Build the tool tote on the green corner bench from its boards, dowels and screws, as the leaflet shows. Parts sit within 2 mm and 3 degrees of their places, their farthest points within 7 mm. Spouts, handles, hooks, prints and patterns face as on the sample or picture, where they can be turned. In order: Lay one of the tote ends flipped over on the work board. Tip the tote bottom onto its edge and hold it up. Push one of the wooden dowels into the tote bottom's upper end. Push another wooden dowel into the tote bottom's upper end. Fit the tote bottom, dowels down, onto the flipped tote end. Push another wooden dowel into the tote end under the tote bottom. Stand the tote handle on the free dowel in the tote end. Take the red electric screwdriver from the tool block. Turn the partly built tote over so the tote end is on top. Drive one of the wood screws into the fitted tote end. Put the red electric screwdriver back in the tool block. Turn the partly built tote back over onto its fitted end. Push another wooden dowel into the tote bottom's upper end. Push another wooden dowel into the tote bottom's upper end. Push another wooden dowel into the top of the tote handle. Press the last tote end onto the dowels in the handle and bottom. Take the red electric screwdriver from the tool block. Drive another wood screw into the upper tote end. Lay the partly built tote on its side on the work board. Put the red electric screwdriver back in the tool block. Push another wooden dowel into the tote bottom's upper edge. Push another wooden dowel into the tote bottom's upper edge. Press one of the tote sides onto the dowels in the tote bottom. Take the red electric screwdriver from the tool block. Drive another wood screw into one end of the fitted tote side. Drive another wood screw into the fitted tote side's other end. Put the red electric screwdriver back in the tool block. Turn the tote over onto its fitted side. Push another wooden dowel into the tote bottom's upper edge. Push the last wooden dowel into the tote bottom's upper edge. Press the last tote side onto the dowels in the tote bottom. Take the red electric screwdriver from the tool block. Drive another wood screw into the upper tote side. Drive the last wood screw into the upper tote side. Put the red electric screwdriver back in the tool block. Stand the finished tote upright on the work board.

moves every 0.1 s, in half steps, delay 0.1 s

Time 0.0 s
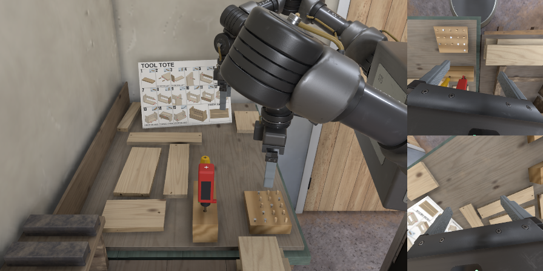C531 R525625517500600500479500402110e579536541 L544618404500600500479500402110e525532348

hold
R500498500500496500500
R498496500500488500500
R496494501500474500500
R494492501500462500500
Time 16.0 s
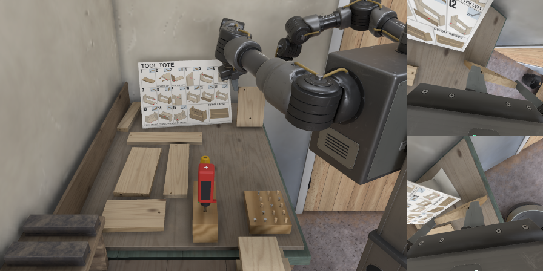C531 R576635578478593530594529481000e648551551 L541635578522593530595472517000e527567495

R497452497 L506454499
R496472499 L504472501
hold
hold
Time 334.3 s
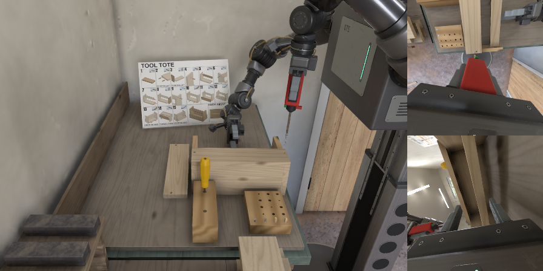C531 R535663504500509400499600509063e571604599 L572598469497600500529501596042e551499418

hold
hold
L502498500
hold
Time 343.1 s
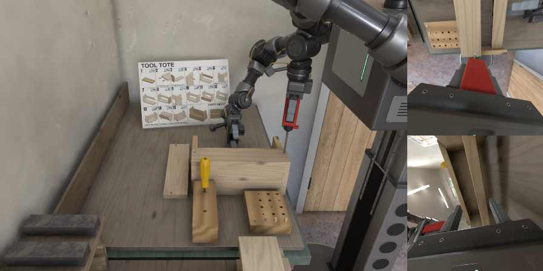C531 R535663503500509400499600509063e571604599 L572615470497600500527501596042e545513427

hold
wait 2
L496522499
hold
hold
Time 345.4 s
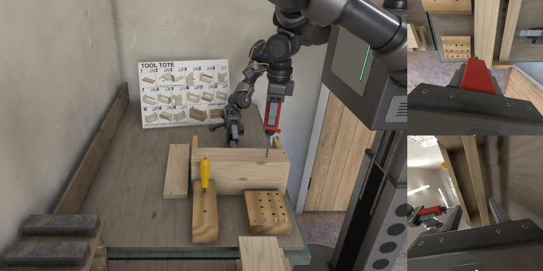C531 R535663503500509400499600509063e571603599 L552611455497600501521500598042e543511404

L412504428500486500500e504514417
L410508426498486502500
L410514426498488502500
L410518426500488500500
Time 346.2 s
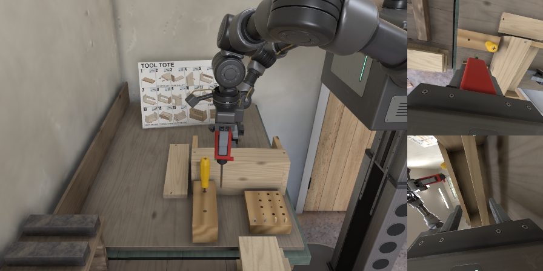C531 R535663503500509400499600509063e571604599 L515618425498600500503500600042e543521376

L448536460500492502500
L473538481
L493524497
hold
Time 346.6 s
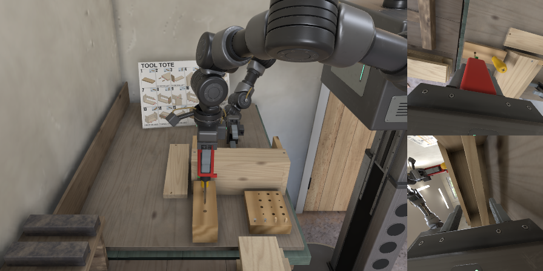C531 R535663503500509400499600509063e571604599 L506624418497600500499500600042e541526374

hold
hold
L500498500
L500508500
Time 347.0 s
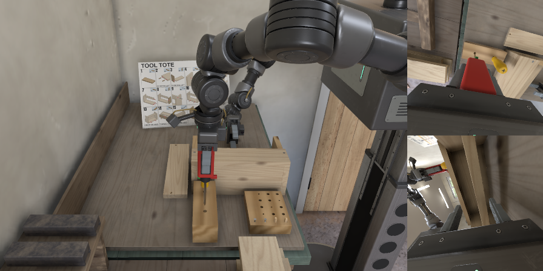C531 R535663503500509400499600509063e571604599 L506626418497600500499500600042e541527374

L500524502500500498500
L500534502
L500534502
L500534500
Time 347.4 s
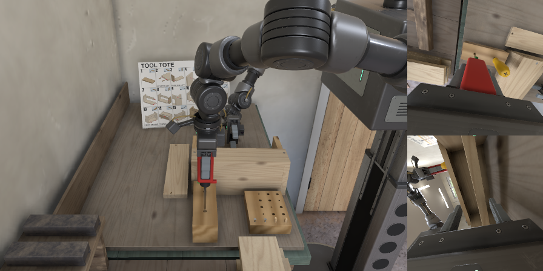C531 R535663503500509400499600509063e571604599 L506631418498600500499500600042e540530375

L502538500
L502542500
L502544500
L500544500
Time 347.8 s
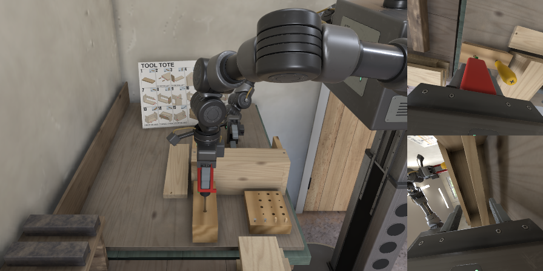C531 R535663503500509400499600509063e571604599 L506639418498600500499500600042e538536375

L500542500
L502530500
L502512500
hold
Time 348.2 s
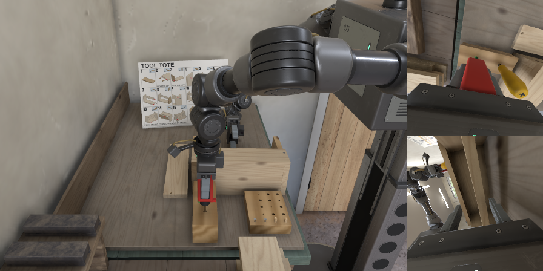C531 R535663503500509400499600509063e571604599 L506647418498600500499500600042e537542376

hold
L500498500
L500500500500500500522
hold
hold
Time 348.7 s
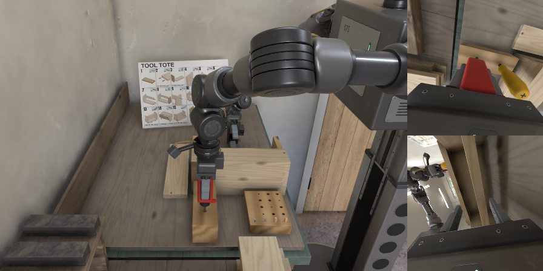C531 R535663503500509400499600509063e571604599 L506647418498600500499500600049e537543376

hold
hold
hold
R501502485500500498500
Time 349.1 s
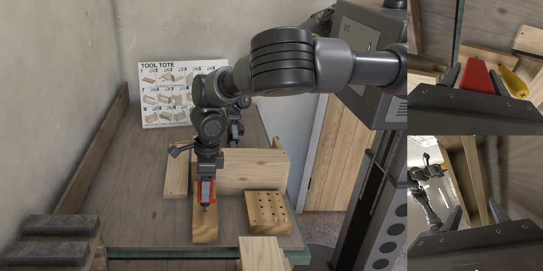C531 R535663503500509400499600509063e571604599 L506647418498600500499500600064e537543376

R501502469
R501502457
R500502453
R501504449e479514472
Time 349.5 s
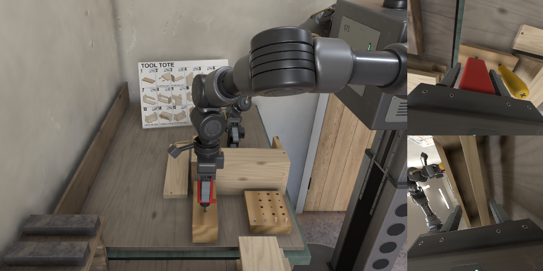C531 R535664497500509400500600509063e570605597 L506647418498600500499500600064e537543376

R501504451
R500504455
R500504463
R501502477
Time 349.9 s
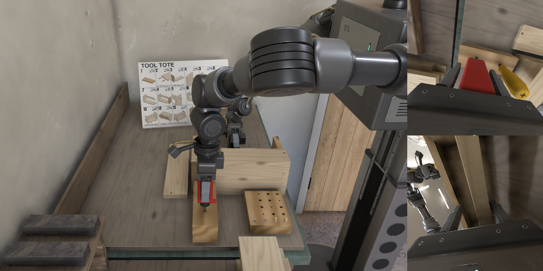C531 R535664488500509400500600509063e567608592 L506647418498600500499500600064e537543376

hold
hold
hold
R500500502498500500460
R500500500498500500460
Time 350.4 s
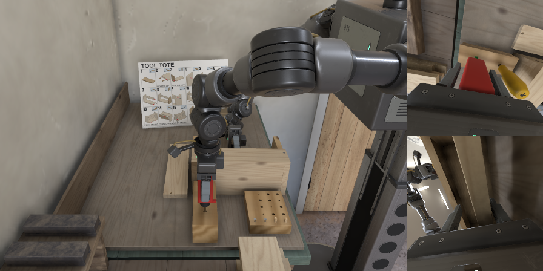C531 R535665485500509400500600509063e566609590 L506647418498600500499500600064e537543376

R500500500500500500460
R500498500500500500460
R500498500500500500461
hold
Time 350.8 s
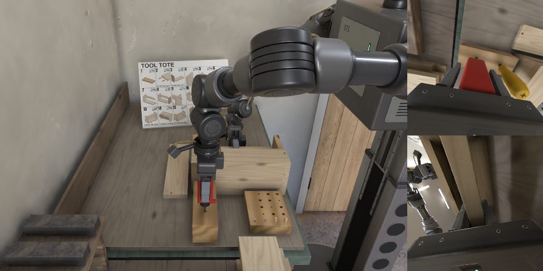C531 R535665485500508400500600508025e566610590 L506647418498600500499500600064e537543376

hold
hold
hold
hold
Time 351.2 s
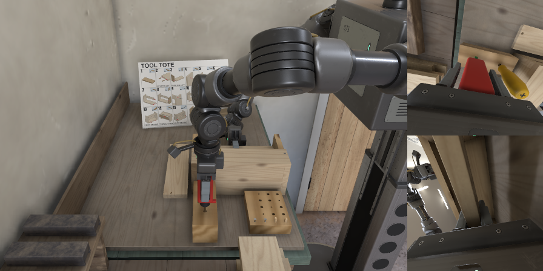C531 R535665485500509400500600509020e566609590 L506647418498600500499500600064e537543376

hold
hold
R490482502 L502480502e502482502
R480466504 L502458500e506464501
R473446506498500500500 L500432500
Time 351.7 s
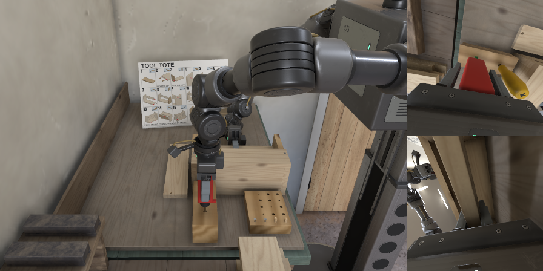C531 R535665485500509400500600509020e566609590 L506647418498600500499500600064e537542376

R477434505496500501500 L502416500
R481438506506500501500 L504404501
R485450507518502500500 L513412503
R490458510529502500500 L544444513500504500500
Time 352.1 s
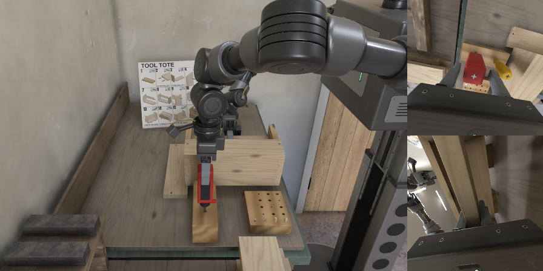C531 R529655487500515401501599515020e563600594 L506630418498600500499500600064e540531374

R490458512529500500500 L577484522500508498500
R490460512529500500500 L592526524500510498500e500504498
R490460512529500500500 L590550525500508498500
R490462512529502500500e476434501 L586562526500508498500
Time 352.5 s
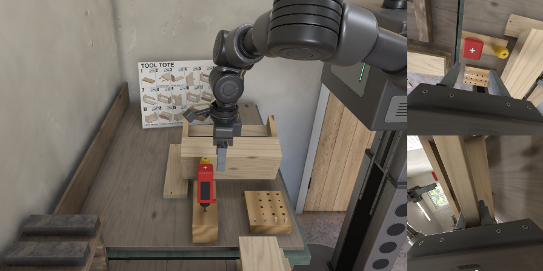C531 R527648490500541409502591541020e558586599 L518625422498600500503500600064e542526373

R491460514529500500500e474436496 L586566526500510498500
R491460514529500502500e473436490 L585566524500510498500
R493460514529500502500e471440482 L583566524500508498500
R491460514529500502500e470442476 L583564524502508498500
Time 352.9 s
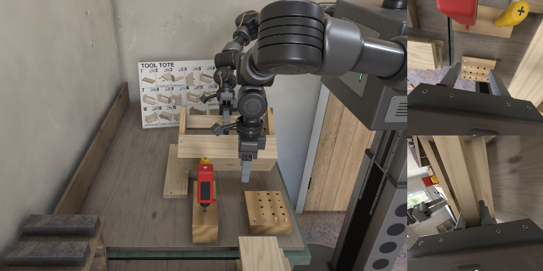C531 R525642493499563423503577563020e552571598 L536638427499600499510501600064e538534377

R491458514529500500500 L579560523502508498500
R491460514529502500500 L566548518500508500500
R490462512529502500500 L546534512500506500500
R492468510523500501500 L526518506
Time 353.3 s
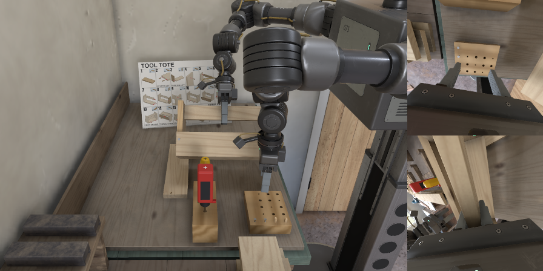C531 R523635496499581441504559581020e546558592 L551650431500600500515500599064e534546385

R495474507515500501500
R499484504505510495500
R500490502500522490500
R500492500496534482500
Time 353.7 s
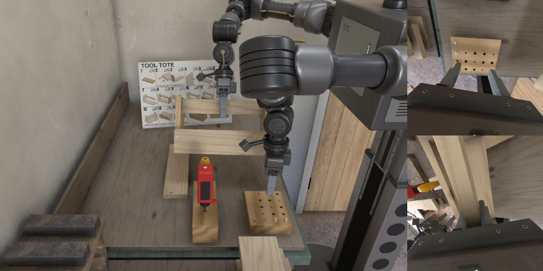C531 R522631498498589454507546588020e542550586 L554653432500600500516500599064e533548387

R502492500495546477500
R502494500495560468500e505504505
R502494500496570464500
R502492498495578458500
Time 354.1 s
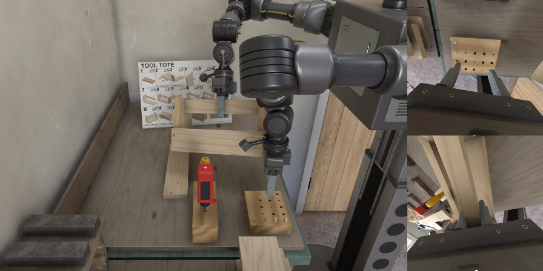C531 R522631498498589454543542580020e542551586 L554653432500600500516500599064e533548387

R502492500494586456500
R500492500494592454500
R502494502495592452500e503508503 Le502500500
R502494500495590452500
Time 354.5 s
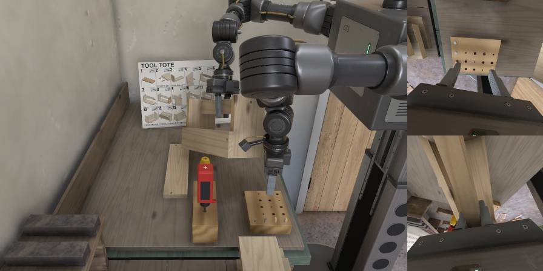C531 R521631498498589454591521535020e542553587 L554653432500600500516500599064e533548387

R502492500495592452500
R502492498495594452500
R504492499495594452500e500508502 Le502500500
R502494500495590452500e500504500 Le502500500
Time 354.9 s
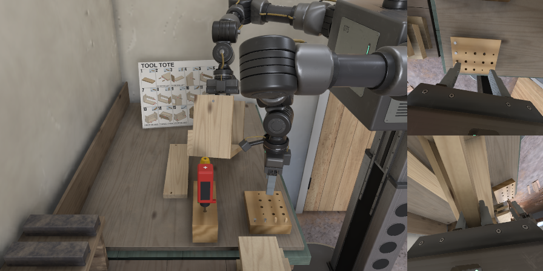C531 R521631498498588453594486469020e542556587 L554653432500600500516500599064e533548387

R502492500496588454500
R502492500496582456500
R502492500497576460500
R502492500496564466500
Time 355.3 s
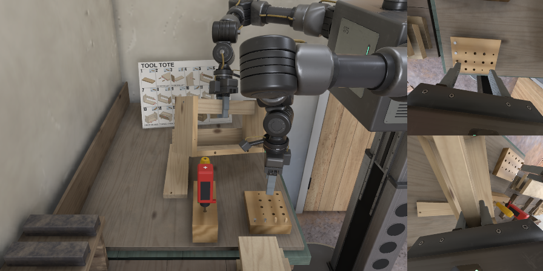C531 R522631498498588453554461425020e542557587 L554653432500600500516500599064e533548386

R502494500496554472500
R502494502498540480500e500500500 Le500500502
R502494500497526486500
R507498496490512494500
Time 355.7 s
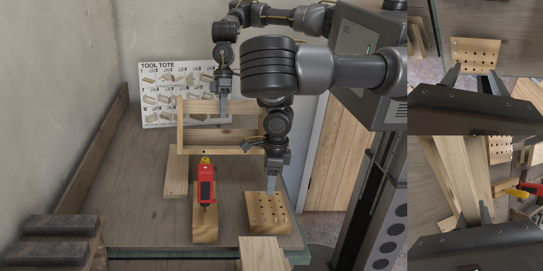C531 R522631498498588453502453412020e543559588 L554653432500600500516500599064e533548387

R513506493481504498500
R520514489471500500500
R526522488463500500500
R528524486459500501500
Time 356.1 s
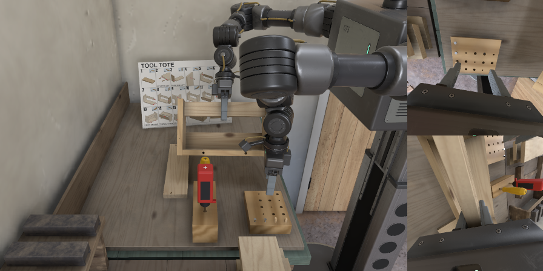C531 R523632496498584446496446416020e547564592 L554653432500600500516500599064e533548387

R528524486457500501500
R529524483457500501500e553560533
R529524483457500499500
R528522486457500499500
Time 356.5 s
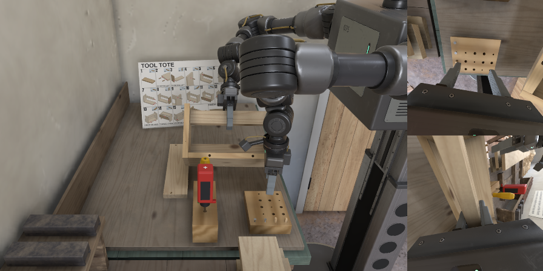C531 R529640493497563423498422437020e558578601 L554653432500600500516500599064e533548387

R528522488457500501500
R528522488455502502500
R530520487455500502500
R530520487457500501500
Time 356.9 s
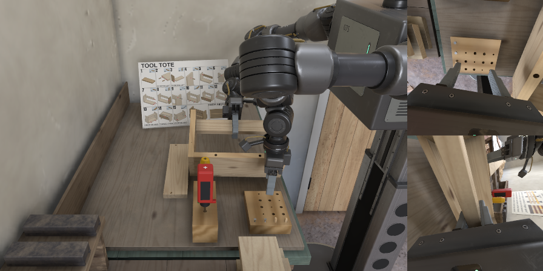C531 R533644490496542409498409458020e567591604 L554653432500600500516500599064e533548387

R528520488459500501500
R523522491467500499500
R515518495477500499500
R507508496486500501500
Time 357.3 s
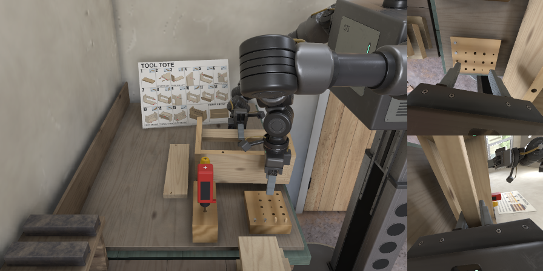C531 R539651488496513401499401487020e573603601 L554653432500600500516500599064e533548387

hold
R503494497
hold
hold
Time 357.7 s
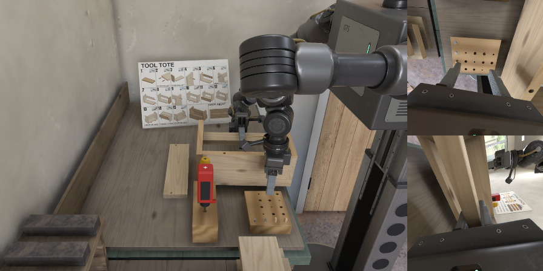C531 R539652488496510401500400490020e574605600 L554653432500600500516500599064e533548387

hold
R500508498492502500500
R497522495490504500500
R499528494
R499522496
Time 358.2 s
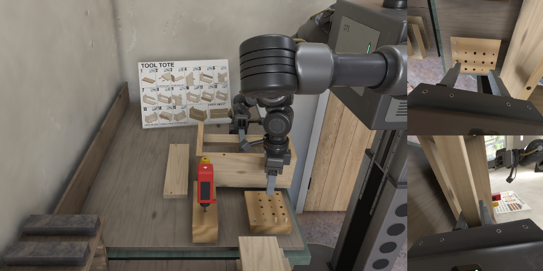C531 R539655487495508400499400492020e575608598 L554653432500600500516500599064e533548387

R502518498494500499500e497514486
R500514500
hold
R502498500494500499500
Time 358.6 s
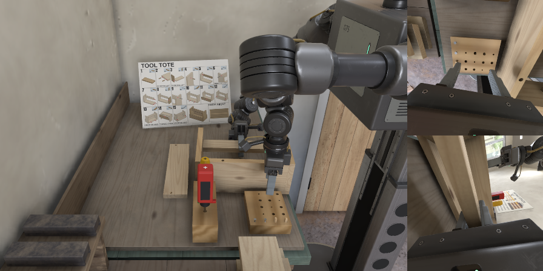C531 R539660487494507400500400493020e574611596 L554653432500600500516500599064e533548387

hold
hold
hold
hold
hold
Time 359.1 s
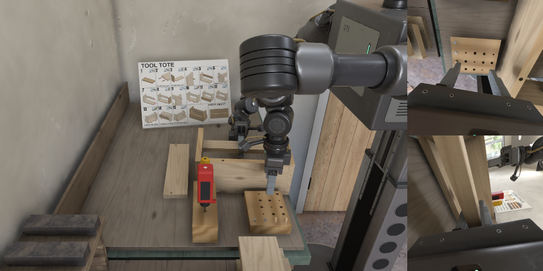C531 R539661487494506400500400494020e574611595 L554653432500600500516500599064e533548387

hold
R502494498
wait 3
R502500500498500498540
R502504500498500498540
R502506500498500498540
R502508500500500500531
R502504498500500500500
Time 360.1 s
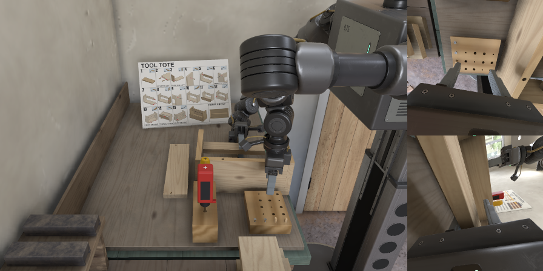C531 R539661487494506400500400494046e575612595 L554653432500600500516500599064e533548387

hold
hold
hold
hold
hold
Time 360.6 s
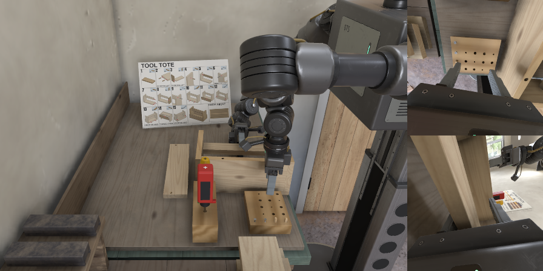C531 R539662486494506400500400495062e575612595 L554653432500600500516500599064e533548387

hold
hold
hold
R498500502
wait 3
R501500522500500500536 L500500500500500500460
